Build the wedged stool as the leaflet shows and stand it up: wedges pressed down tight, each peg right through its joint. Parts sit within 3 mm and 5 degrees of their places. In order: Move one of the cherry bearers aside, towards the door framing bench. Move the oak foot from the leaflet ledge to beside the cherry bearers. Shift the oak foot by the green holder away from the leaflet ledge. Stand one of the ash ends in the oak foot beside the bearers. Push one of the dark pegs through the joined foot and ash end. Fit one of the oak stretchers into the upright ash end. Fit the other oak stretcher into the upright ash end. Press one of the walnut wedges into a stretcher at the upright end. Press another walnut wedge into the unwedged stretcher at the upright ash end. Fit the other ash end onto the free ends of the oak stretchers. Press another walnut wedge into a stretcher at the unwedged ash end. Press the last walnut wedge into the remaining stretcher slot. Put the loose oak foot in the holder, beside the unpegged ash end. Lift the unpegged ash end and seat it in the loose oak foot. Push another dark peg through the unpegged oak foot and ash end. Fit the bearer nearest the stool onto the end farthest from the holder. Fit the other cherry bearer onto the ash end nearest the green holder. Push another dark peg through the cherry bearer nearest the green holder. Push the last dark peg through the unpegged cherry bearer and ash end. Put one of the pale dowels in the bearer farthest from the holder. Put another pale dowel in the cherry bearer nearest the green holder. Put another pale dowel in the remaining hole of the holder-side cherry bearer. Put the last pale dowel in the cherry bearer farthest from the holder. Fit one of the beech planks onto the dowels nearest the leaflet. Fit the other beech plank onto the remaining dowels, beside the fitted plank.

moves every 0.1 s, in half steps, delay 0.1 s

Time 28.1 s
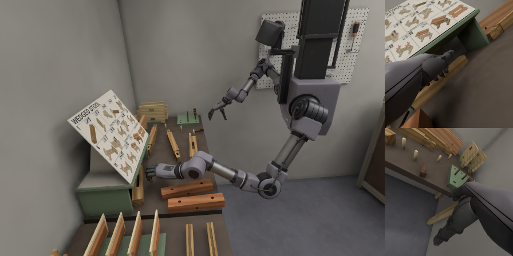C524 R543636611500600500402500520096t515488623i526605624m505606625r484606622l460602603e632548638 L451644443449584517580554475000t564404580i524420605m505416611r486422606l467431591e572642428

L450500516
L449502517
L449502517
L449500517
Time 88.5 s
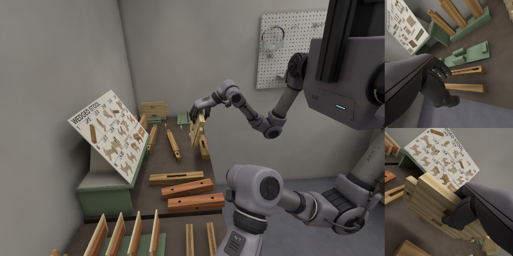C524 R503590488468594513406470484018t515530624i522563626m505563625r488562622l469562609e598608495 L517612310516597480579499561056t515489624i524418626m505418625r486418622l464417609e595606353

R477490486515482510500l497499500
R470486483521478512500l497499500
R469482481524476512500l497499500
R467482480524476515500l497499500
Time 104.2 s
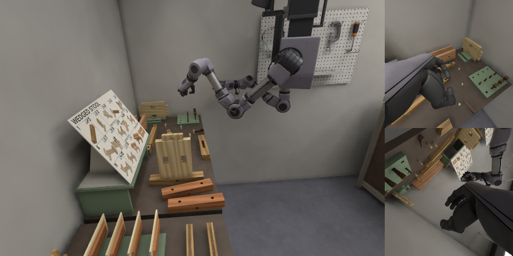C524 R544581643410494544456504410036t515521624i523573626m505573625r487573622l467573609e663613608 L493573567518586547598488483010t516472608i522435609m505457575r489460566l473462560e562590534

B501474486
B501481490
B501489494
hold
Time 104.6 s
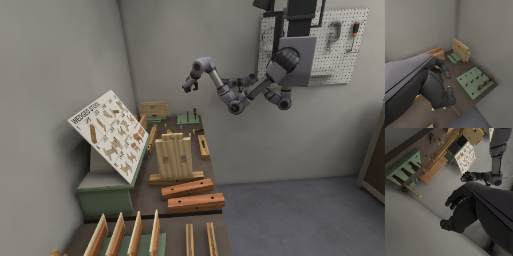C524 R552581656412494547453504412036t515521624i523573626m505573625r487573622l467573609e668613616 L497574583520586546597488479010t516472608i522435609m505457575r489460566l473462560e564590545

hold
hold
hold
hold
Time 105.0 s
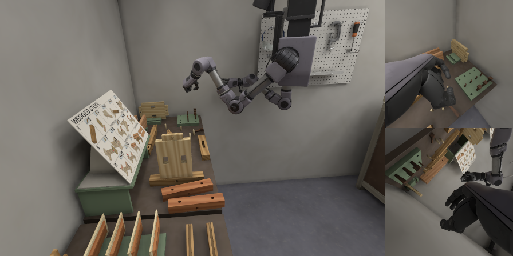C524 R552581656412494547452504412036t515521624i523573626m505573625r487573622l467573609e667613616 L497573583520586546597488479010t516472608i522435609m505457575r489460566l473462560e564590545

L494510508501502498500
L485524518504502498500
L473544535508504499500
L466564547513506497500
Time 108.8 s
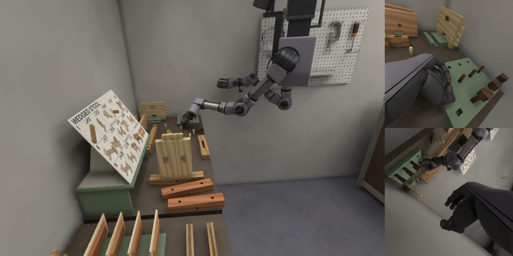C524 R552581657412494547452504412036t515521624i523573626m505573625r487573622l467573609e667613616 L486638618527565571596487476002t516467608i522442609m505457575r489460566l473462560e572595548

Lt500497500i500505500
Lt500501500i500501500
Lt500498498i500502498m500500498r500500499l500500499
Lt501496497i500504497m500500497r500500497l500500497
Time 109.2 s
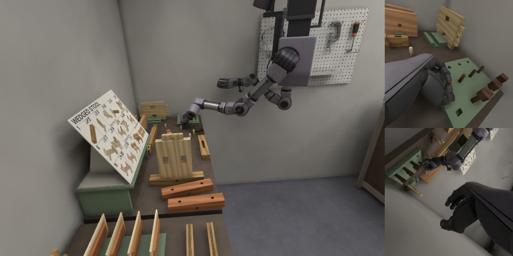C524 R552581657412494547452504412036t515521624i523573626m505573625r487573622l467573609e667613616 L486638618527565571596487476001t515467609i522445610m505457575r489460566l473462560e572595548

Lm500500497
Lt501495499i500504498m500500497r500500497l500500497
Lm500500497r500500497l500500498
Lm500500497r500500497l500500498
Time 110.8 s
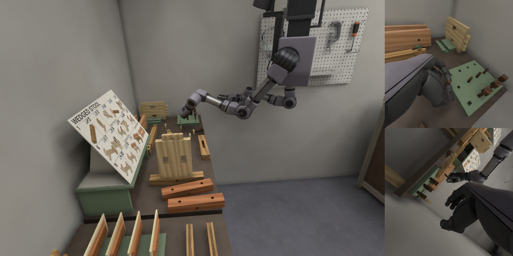C524 R551616656412494547452504412036t515521624i523573626m505573625r487573622l467573609e679612620 L487622597523579557597484482000t515465608i522446609m505455562r488458556l472460551e576600540

L506478403470496501500
L492478407471498504500
L471482413469502506500
L454484415468506507500
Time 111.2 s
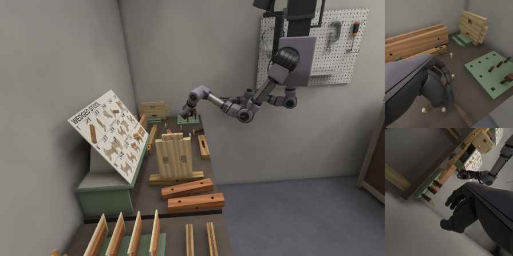C524 R552618657412495548452504412036t515521624i523573626m505573625r487573622l467573609e679612619 L487618576519590539598484489000t515465608i522446609m505455562r488458556l472460551e573600532

L444482414468508507500
L444480414469508506500
L446476415469508506500
L450474416472506505500
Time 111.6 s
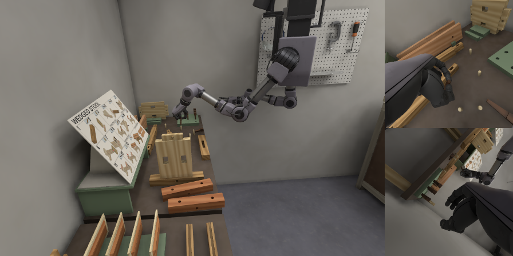C524 R552618657412495548452504412036t515521624i523573626m505573625r487573622l467573609e679612619 L475614556516597516598486487000t515465608i522446609m505455562r488458556l472460551e562594526

L454470412472504502500
L459466411473504501500
L461464413475504502500
L467468412476502501500
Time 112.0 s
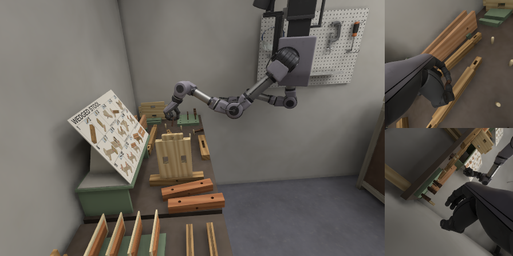C524 R552618657412495548452504412036t515521624i523573626m505573625r487573622l467573609e679612619 L465607536515599496598485486000t515465608i522446609m505455562r488458556l472460551e553586519

L474474413477500499500
L483494415477496499500
L493524418477492499500
L503550424477488499500
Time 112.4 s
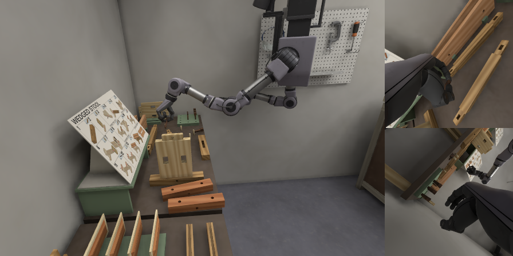C524 R552618657412495548452504412036t515521624i523573626m505573625r487573622l467573609e679612619 L459604516515597479598482490000t515465608i522446609m505455562r488458556l472460551e550583513

L510564425474484499500
L516570425473484501500
L520570423473486501500
L523568423473488501500
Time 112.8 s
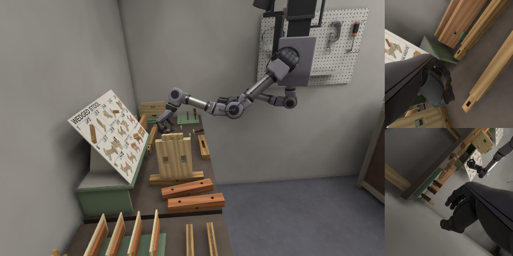C524 R552618657412495548452504412036t515521624i523573626m505573625r487573622l467573609e679612619 L462618499519591463598481505000t515465608i522446609m505455562r488458556l472460551e555588508

L524566421470490501500
L529560422469494500500
L533558420469496500500
L533558420472496500500
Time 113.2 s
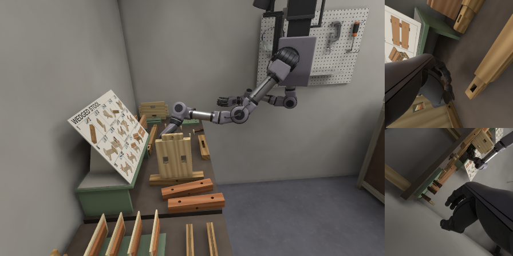C524 R552618657412495548452504412036t515521624i523573626m505573625r487573622l467573609e679612619 L468631480522581445597483515000t515465608i522446609m505455562r488458556l472460551e562593503

L532558425476498501500
L526550438482500500500
L518534460
R499500502 L508518478497502500500
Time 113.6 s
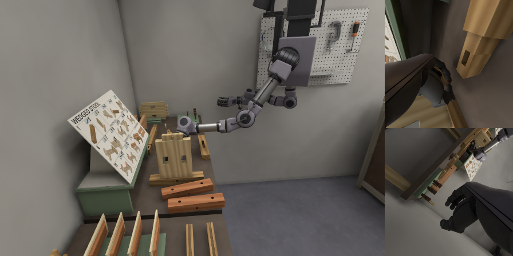C524 R552618657412495548452504412036t515521624i523573626m505573625r487573622l467573609e679612619 L475643465524571433597486519000t515465608i522446609m505455562r488458556l472460551e567595498

L502508491
hold
hold
hold
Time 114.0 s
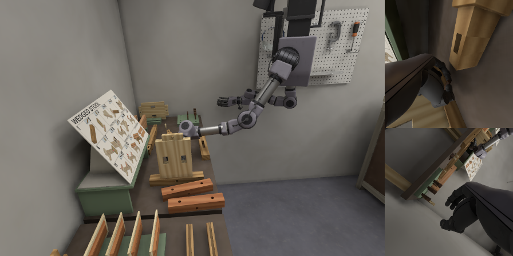C524 R552618657412495548452504412036t515521624i523573626m505573625r487573622l467573609e679612620 L475644463523570433597486518000t515465608i522446609m505455562r488458556l472460551e568596497

L500500500500498500500
L501500498498496499500
L501500496498496499500
L501502493498494499500
L501502490497494497500
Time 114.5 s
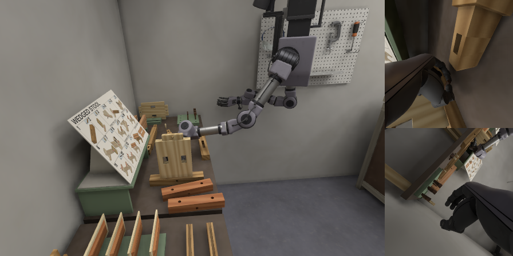C524 R552618657412495548452504412036t515521624i523573626m505573625r487573622l467573609e679612619 L475644462525570433597486521000t515465608i522446609m505455562r488458556l472460551e566595498

L502500491497494497500
L502502494500494497500
L501502496500496497500
L498500496
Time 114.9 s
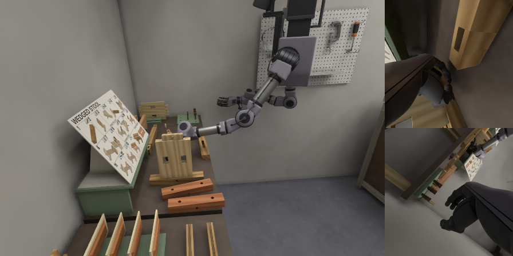C524 R552618657412495548452504412036t515521624i523573626m505573625r487573622l467573609e679612619 L476645461530568433595484526000t515465608i522446609m505455562r488458556l472460551e564594499

L500500497
L501500496
L501500493
L499500492
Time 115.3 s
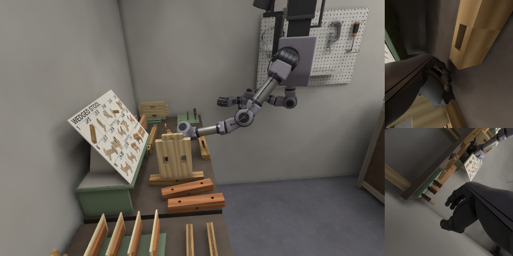C524 R552618657412495548452504412036t515521624i523573626m505573625r487573622l467573609e679612619 L476645460530568433595483526000t515465608i522446609m505455562r488458556l472460551e564593499

L501500490
hold
L501500496t500496499i499504499r500499500l500499500
hold
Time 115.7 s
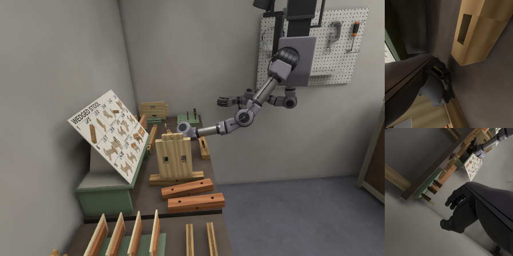C524 R552618657412495548452504412036t515521624i523573626m505573625r487573622l467573609e679612619 L476645458530568433595483526000t516462607i521449607m505455562r488458556l472460551e564593498

Lt500498499
Lt501497499i500503499
hold
hold
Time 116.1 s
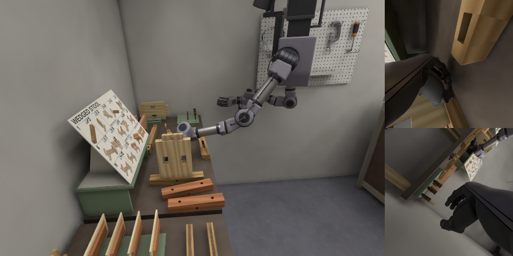C524 R552618657412495548452504412036t515521624i523573626m505573625r487573622l467573609e679612619 L476645458530568433595483526000t516461607i521450608m505455562r488457556l472459551e564593498

Lt500499500i500500499m500500502r500500501l500501501
Lt500505501i501493501m500501506r500502505l500501504
Lt499510502i501487502m500501509r500503507l501503506
Lt499510502i501487502m500499507r500501505l501502506
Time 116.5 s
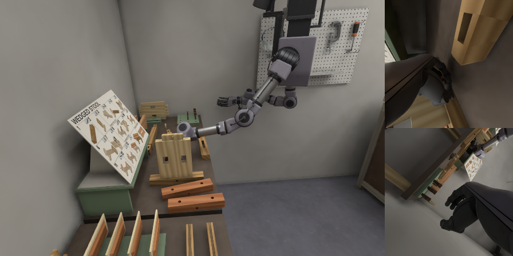C524 R552618657412495548452504412036t515521624i523573626m505573625r487573622l467573609e679612619 L476645458530568433595483526000t516463608i521446608m505456566r488459559l472461554e564593498

Lt500507501m500500506r500501505l500501504
Lt500503499r500500504l500500503
hold
Lr500500501
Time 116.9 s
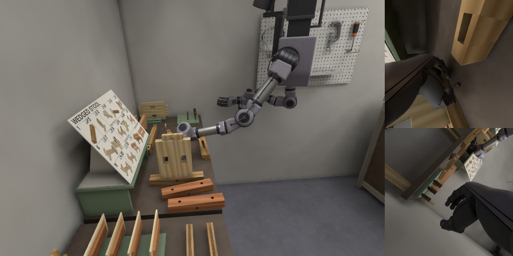C524 R552618657412495548452504412036t515521624i523573626m505573625r487573622l467573609e679612619 L476645458530568433595483526010t515472608i522436610m505456574r489460566l473462559e564593498

hold
hold
L499496502
L500490503
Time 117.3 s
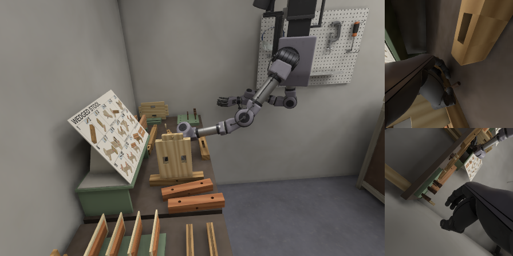C524 R552618657412495548452504412036t515521624i523573626m505573625r487573622l467573609e679612619 L476645458530568433595483526011t515472608i522435610m505457574r489460566l473462560e564593498

L501480508
L498472514
L495468525503504503500
L492466540505508507500
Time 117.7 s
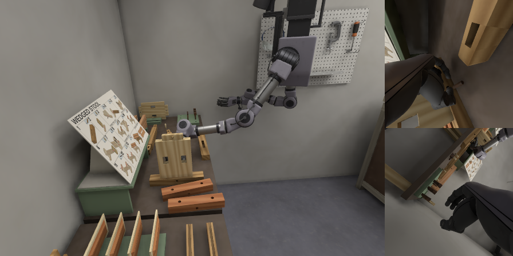C524 R552618657412495548452504412036t515521624i523573626m505573625r487573622l467573609e679612619 L476640461529568433595484525011t515472608i522435610m505457574r489460566l473462560e565594497

L490464559507512511500
L487464578510514513500
L488462586511518515500
L493462583511518517500
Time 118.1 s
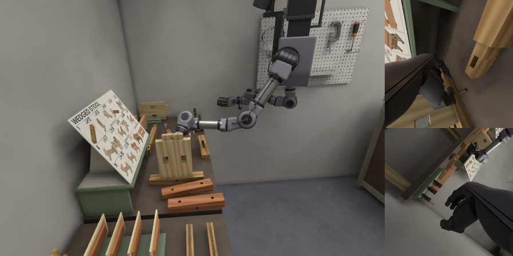C524 R552618657412495548452504412036t515521624i523573626m505573625r487573622l467573609e679612619 L473632475516575435599491515011t515472608i522435610m505457574r489460566l473462560e569597500

L503468583507518519500
L512480586503516518500
L523500585497514519500
L529514574490512518500
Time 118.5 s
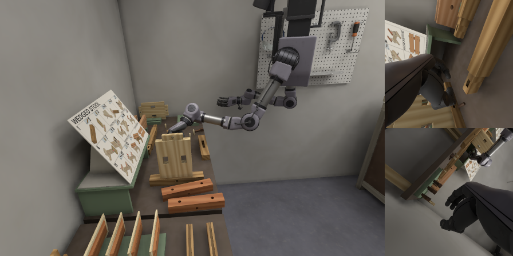C524 R552618657412495548452504412036t515521624i523573626m505573625r487573622l467573609e679612619 L473626494497578438600505501011t515472608i522435610m505457574r489460566l473462560e578604506

L526518553490510512500
L517514533492506509500
L507506514
hold
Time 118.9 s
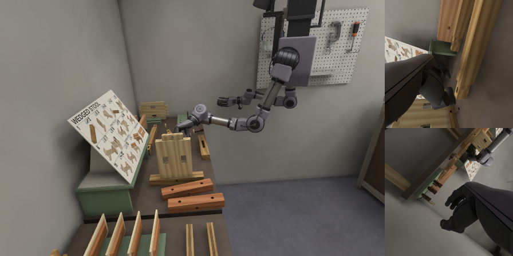C524 R552618657412495548452504412036t515521624i523573626m505573625r487573622l467573609e679612619 L478629504486573433599514495011t515472608i522435610m505457574r489460566l473462560e585607512

hold
hold
B500504503
B498517513
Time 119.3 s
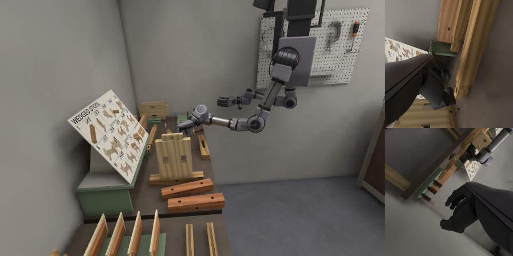C524 R552618656412495547452505412036t515521624i523573626m505573625r487573622l467573609e678612619 L478629504486573433599514495011t515472608i522435610m505457574r489460566l473462560e585607511

B496532524
B495541530
B495541530
B496530522
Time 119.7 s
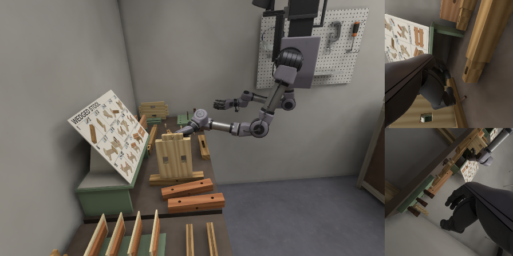C524 R539618632409495540460504409036t515521624i523573626m505573625r487573622l467573609e669612606 L478629474492573432599514503011t515472608i522435610m505457574r489460566l473462560e584607491

B498513510
hold
hold
hold
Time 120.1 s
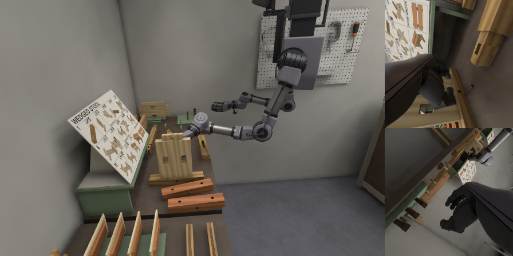C524 R537618628408495539461505408036t515521624i523573626m505573625r487573622l467573609e667612603 L479629469493573432599514505011t515472608i522435610m505457574r489460566l473462560e585607487

hold
hold
hold
hold
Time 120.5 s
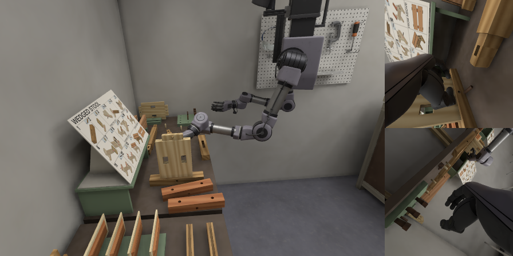C524 R537618628408495539461504408036t515521624i523573626m505573625r487573622l467573609e667612603 L479629469493573432599514505011t515472608i522435610m505457574r489460566l473462560e585607487

L500508500
L498520499
L498532499
L498540499
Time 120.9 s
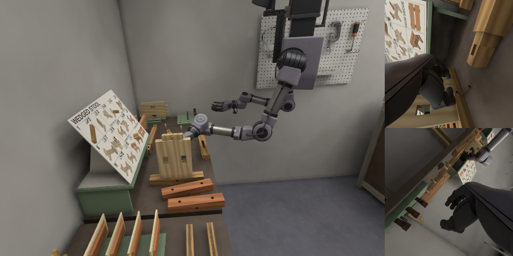C524 R537618628408495539461504408036t515521624i523573626m505573625r487573622l467573609e667612603 L479633468493573432599514505011t515472608i522435610m505457574r489460566l473462560e585607487

L500536500
L500526500
L500514500
hold
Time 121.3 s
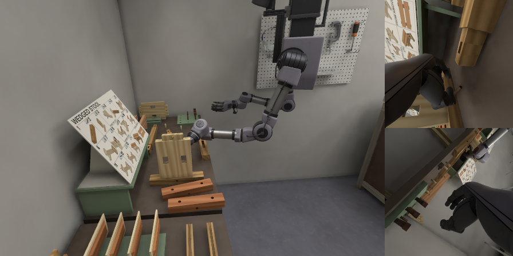C524 R537618628408495539461504408036t515521624i523573626m505573625r487573622l467573609e667612603 L479639468493573432599514505011t515472608i522435610m505457574r489460566l473462560e585608487

hold
hold
L498504493
L497508487
L497516479500502500500
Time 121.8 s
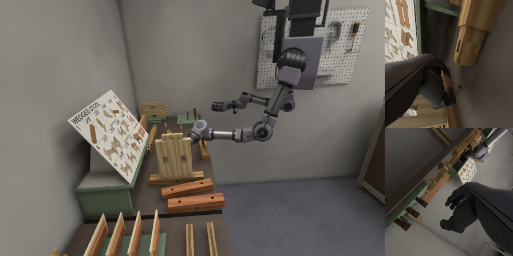C524 R537618628408495539461504408036t515521624i523573626m505573625r487573622l467573609e667612603 L478640467493573432599514505011t515472608i522435610m505457574r489460566l473462560e585607486

L496522471
L498524472
L497520479
L497518487
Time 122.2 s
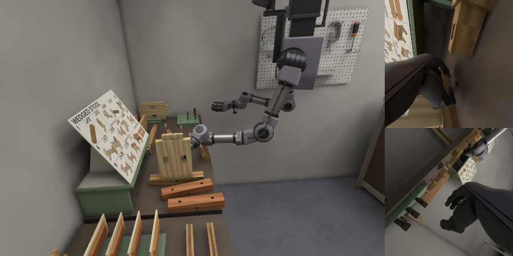C524 R537618628408495539461504408036t515521624i523573626m505573625r487573622l467573609e667612603 L478645461493573432599514504011t515472608i522435610m505457574r489460566l473462560e585607483

L499516492
L501512496
L500508497
L500504497
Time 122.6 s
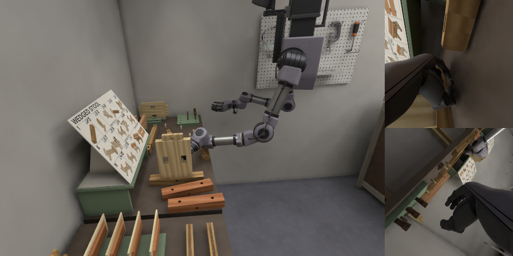C524 R537618628408495539461504408036t515521624i523573626m505573625r487573622l467573609e667612603 L478648460493573432599514504011t515472608i522435610m505457574r489460566l473462560e585607482

hold
hold
hold
L500502500
hold
L502502501
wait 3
Lt500496500i499504500
Lt500495500i499505500
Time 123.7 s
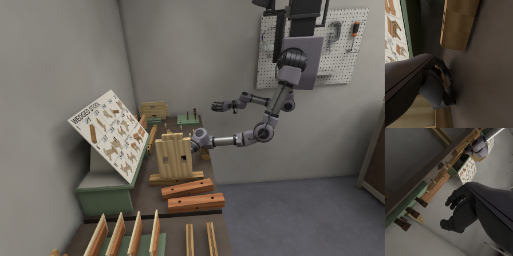C524 R537618628408495539461504408036t515521624i523573626m505573625r487573622l467573609e667612603 L477648460492573432599514504010t515472608i522435610m505457574r489460566l473462560e585607482

hold
L501504498500500500500t500497500i499505500
L501502498i499505500
L503502500500500500500t500498500i499505500
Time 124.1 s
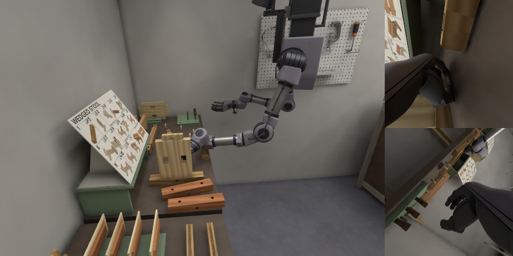C524 R537618628408495539461504408036t515521624i523573626m505573625r487573622l467573609e667612603 L477648460492573432599514504002t515467608i522441609m505457574r489460566l473462560e585607482

Lt500497500i499505500
Lt500497500i499505500
Lt500501500i500501500
Lt501498498i500502498m500500499r500500499l500500499
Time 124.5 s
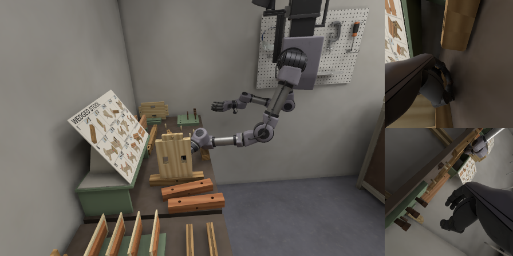C524 R537618628408495539461504408036t515521624i523573626m505573625r487573622l467573609e667612603 L477647460492573432599515504000t515465609i521446610m505457574r489460566l473462560e585607482

Lt501496498i500504497m500500497r500500497l500500497
hold
L500500500t501495498m500500497r500500497l500500497
Lm500500497r500500497l500500498
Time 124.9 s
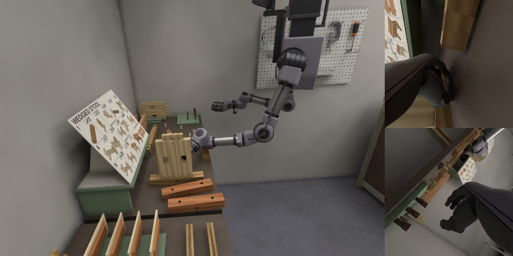C524 R537618628408495539461504408036t515521624i523573626m505573625r487573622l467573609e667612603 L477648460492573432599514504000t515465608i522446609m505456571r489460563l473462557e585607482

Li500505498m500500497l500500498
Lt501497499i500503499m500500497r500500497l500500498
Lt501498499i500502499m500500497r500499498l500499498
hold
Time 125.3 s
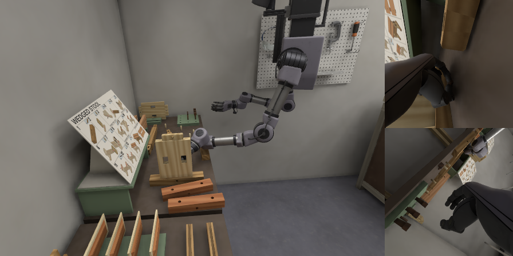C524 R537618628408495539461504408036t515521624i523573626m505573625r487573622l467573609e667612603 L477648460492573432599514504000t515465608i522446609m505456567r489460559l473462554e585607482

Lm500499500r500499500l500499500
Lm500500501
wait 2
L502498501
L500496503
